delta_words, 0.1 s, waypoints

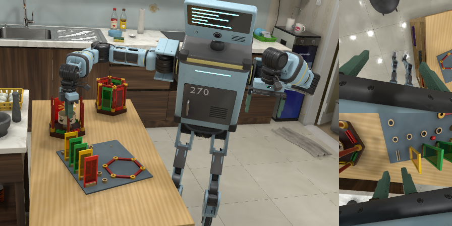R -385 809 1691, 0 100 0, 58 0 -81, 26. L 421 565 1380, 0 100 0, -99 0 15, 110. Base. Camera 1025, 5 41 91, 99 -11 0

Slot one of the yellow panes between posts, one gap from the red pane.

R right 17 down 14 near 44 tipaway 0 L right 0 tipaway 0 B500500500
